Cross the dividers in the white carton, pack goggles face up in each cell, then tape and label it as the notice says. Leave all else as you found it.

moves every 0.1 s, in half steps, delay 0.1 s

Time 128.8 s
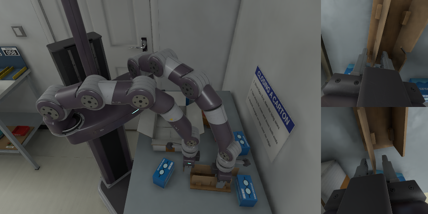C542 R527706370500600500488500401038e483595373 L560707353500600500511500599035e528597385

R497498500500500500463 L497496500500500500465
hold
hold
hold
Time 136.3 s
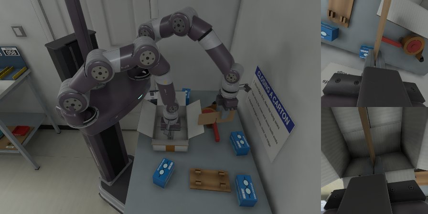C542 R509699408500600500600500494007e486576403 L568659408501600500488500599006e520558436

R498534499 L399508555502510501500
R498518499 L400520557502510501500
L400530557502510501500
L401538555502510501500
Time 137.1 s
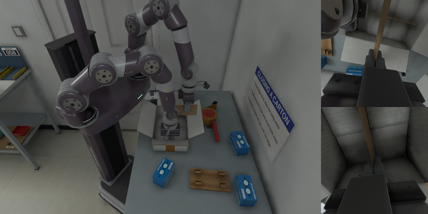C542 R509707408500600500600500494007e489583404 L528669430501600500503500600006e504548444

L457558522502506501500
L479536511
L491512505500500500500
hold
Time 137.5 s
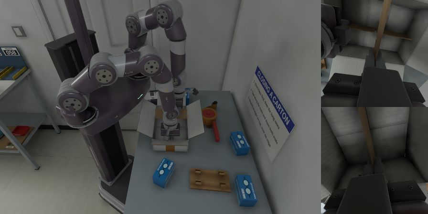C542 R509707408500600500600500494007e489583404 L519681435500600500507500600006e508555441

hold
Re502500501 L495512496e498514499
L495528494500502500500
L495536496
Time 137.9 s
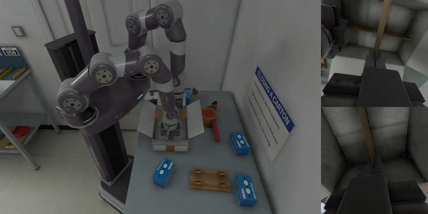C542 R509707408500600500600500494007e489583404 L518682435500600500506500600006e508556441

L496536499
L496540499
L496542499
L497542500
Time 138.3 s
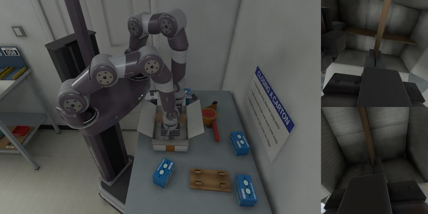C542 R509707408500600500600500494007e489583404 L518690435500600500507500600006e512563438

L497540500
L497526500
hold
hold
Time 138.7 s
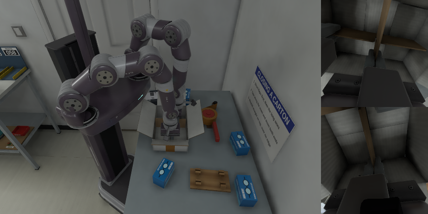C542 R509707408500600500600500494007e489583404 L518698435500600500507500600006e515571435

hold
hold
hold
L498502499
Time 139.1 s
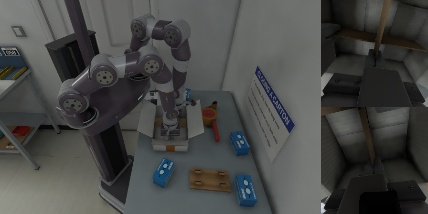C542 R509707408500600500600500494007e489583404 L518698435500600500507500600006e515571435

L498508499
L497510500
L497510500
L497510500
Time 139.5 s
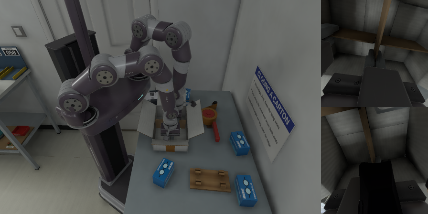C542 R509707408500600500600500494007e489583404 L518700435500600500507500600006e516573435

L498510499
L497510500
L497512500500500497500
L497512500
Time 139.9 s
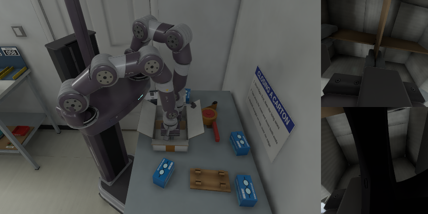C542 R509707408500600500600500494007e489583404 L518702435500600500507500600006e517575434

L498512499
L497510500
L497510500
L497510500
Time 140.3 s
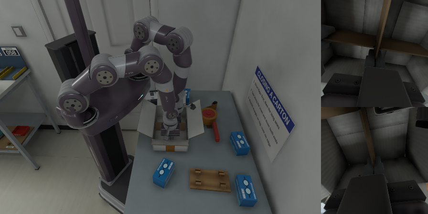C542 R509707408500600500600500494007e489583404 L518705435500600500507500600006e518577433

L497512500
L497510500
L497510500
L499510502
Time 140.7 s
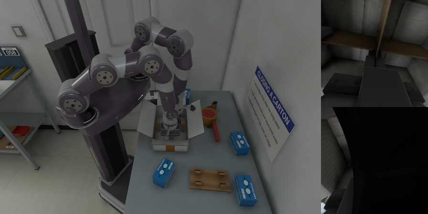C542 R509707408500600500600500494007e489583404 L518707435500600500507500600006e518580433

L499510502
L498498499
hold
hold
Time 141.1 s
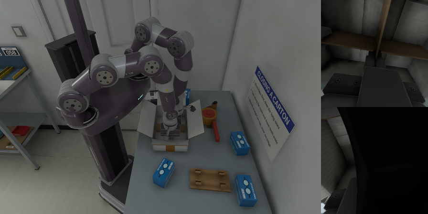C542 R509707408500600500600500494007e489583404 L518708434500600500507500600006e519581433

R497498500
hold
hold
R497498500500500500516 L497498500500500500516
hold
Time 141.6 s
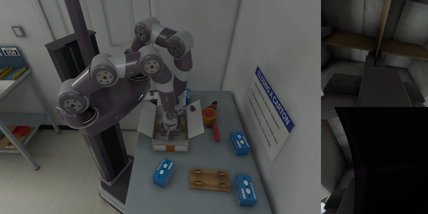C542 R509707408500600500600500494007e489583404 L518708434500600500507500600011e519581433

hold
hold
hold
hold
R498472499
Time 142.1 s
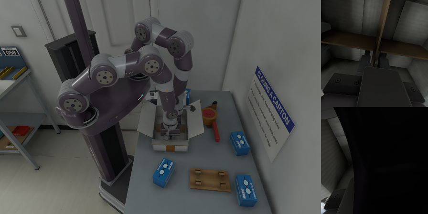C542 R509707408500600500600500494023e489583404 L518708435500600500507500600022e519581433

R498442499 L500494500
R498426499 L497472500
R497422498 L497448500
R498408486500502500500 L497434500
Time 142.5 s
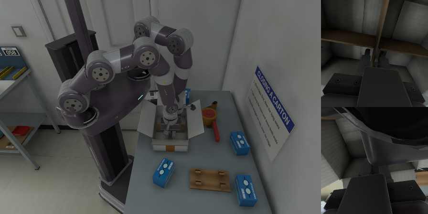C542 R509696408500600500600500494023e486575403 L518704435500600500507500600022e518579433

R502396468500506500511 L498432496500498500503
R506406437500510500500e473454476 L506432479500484500500e478436503
R510424406499514502516 L516434457500466500520e467446500
R513446383502516501500 L530444429502448501500e466462491
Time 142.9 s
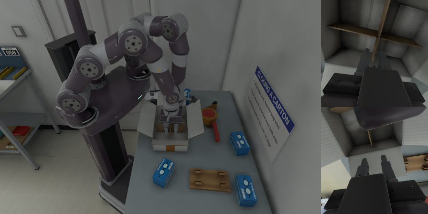C542 R510676400501600499599499489047e477560397 L519690432501600499499501600040e513565436

R510466376502516501515 L540456410502436501520
R513482373499516502500 L546462399500432500500
R513492373497516500513 L544468398499434502516
R514500371497516500500 L546470396499434502500
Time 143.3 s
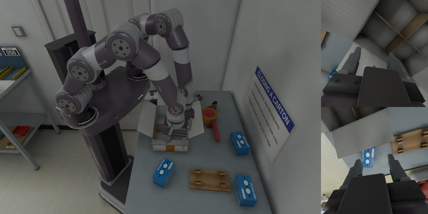C542 R513670374500600501597500477077e474555381 L528682414501600500456500590079e508560432

R513506373497514500508 L544472398500436500504
R512514370497514500500 L546474396498434499500
R512520370498516499500 L544476398498434499500
R513526373498516499500 L540478410497438500500
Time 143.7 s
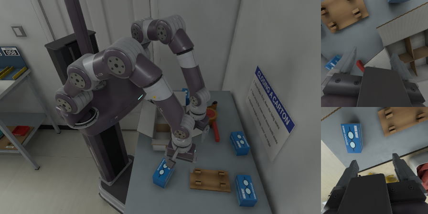C542 R516672348500600501595500467086e475560366 L538676392500600501420500560086e509563424

R512532377498516499500 L533482429499446502500
R510538396497514500500 L518490461500468500500
R506540421497512500500 L505496486498488499500
R503526457
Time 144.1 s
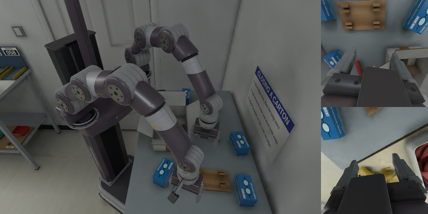C542 R519679324500600501591501458086e477571352 L544674379500600501405499532086e511568417

R499510484
hold
hold
hold
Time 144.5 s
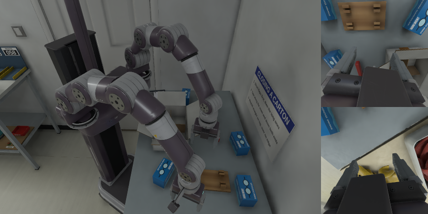C542 R519681320500600500590500456086e477576348 L544674380500600500405500532086e511568418

hold
R500498503 L500498503
R502498504
L499498504
hold
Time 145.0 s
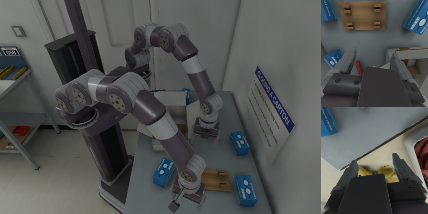C542 R520681320500600500590500456086e477576348 L544674380500600500405500532086e511568418

hold
hold
B502500504
B510499516
L502500501 B520498532
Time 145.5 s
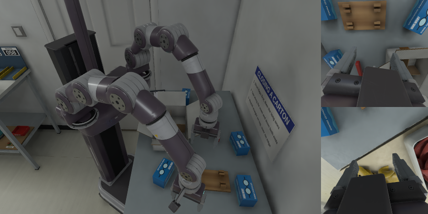C542 R520681321500600500590500456086e478576348 L545674380500600500405500532086e511568418

B530497548
B537497560
B543497569
B544498571
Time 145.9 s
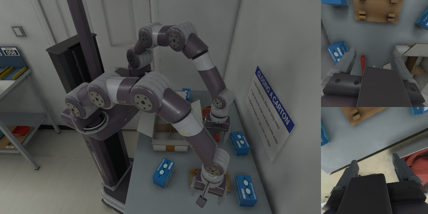C542 R543681326500600500595500468086e497577348 L560674388500600500402500520086e522569421

B542498568
B537498560
B530498549
B521498535
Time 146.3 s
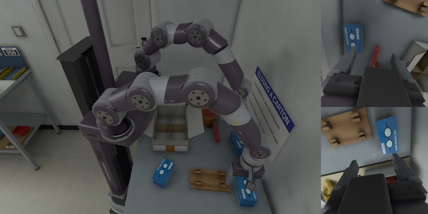C542 R577682340500600500599500487086e527576353 L581674404500600500400500500086e537568429

B510499517
hold
hold
hold
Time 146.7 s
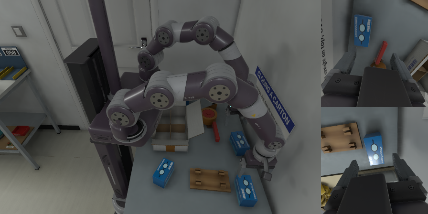C542 R587681346500600500600500493086e537576356 L587674410500600500400500494086e541568433

hold
hold
hold
hold
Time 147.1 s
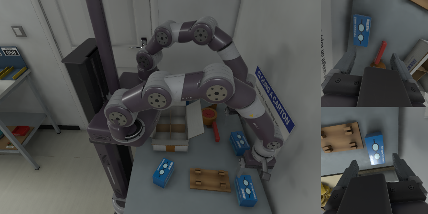C542 R587681346500600500600500493086e537576356 L587674410500600500400500494086e541569433

hold
R498516496 L512516501500500500497
R500534490 L527538501500498500486
R501544488 L543560500
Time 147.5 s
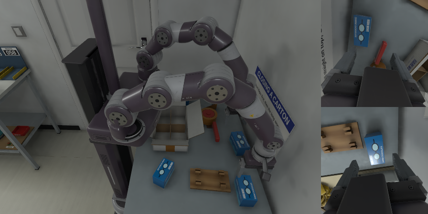C542 R587682346500600500600500493086e537577355 L588675410500600500400500494082e542570432

R500542490 L551568499498498499500
R499526494 L547562501498498499500
L536548503
L519526502
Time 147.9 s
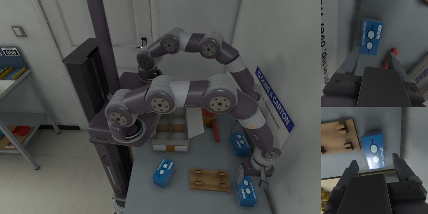C542 R587691343500600500600500493086e539584354 L598688410499600500400499492072e550584431

hold
hold
hold
R497528500 L499518492
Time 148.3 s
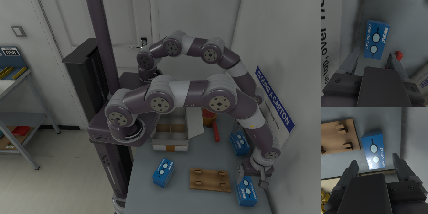C542 R587691343500600500600500493086e539584354 L600691410500600500400500492072e552588431

R497558500 L501538486501500498500
R497570500500502500500 L500548487
R500558500 L501544493
R498534503 L498542499
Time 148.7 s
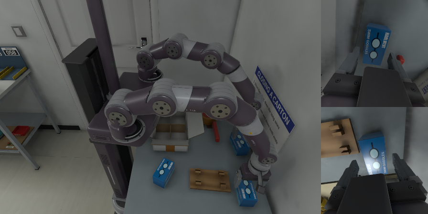C542 R587700343500600500600500493086e541591353 L601698408500600501400500492072e553594429

L497536500
L496522502
hold
R497498500
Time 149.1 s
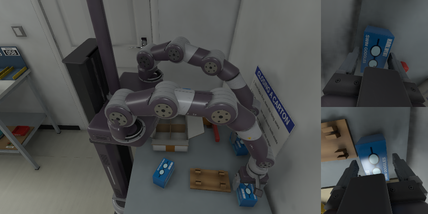C542 R587705343500600500600500492086e542595353 L600705408500600500400500492072e554601429

R498498499500500500468 L499498502500500500482
hold
hold
hold
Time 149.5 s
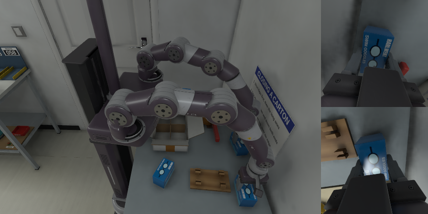C542 R587705343500600500600500492057e542595353 L601706408500600500400500492057e554601429

hold
R499498502500500500496 L496498502500500500496
hold
L499498502
hold
R498494503 L498494503
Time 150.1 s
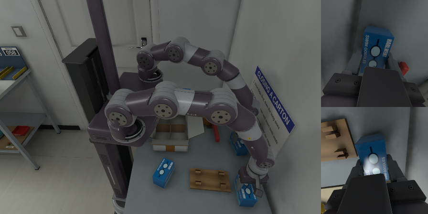C542 R587705343500600500600500492057e542595353 L600706408500600500400500492057e554601429

R494470511 L493472512
R490442525 L488446529500502500500
R479424557 L479432560500504500500
R469420585 L467430591500506500500
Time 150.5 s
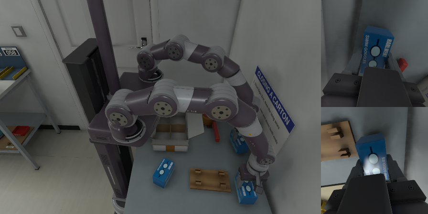C542 R587699345500600500600500492057e541589354 L600701410501600500400501493056e553595430

R464422601 L462434607500506500500
R463426606 L460438610500506503500
R463430606 L460444610500506503500
R463432603 L460446610502506501500
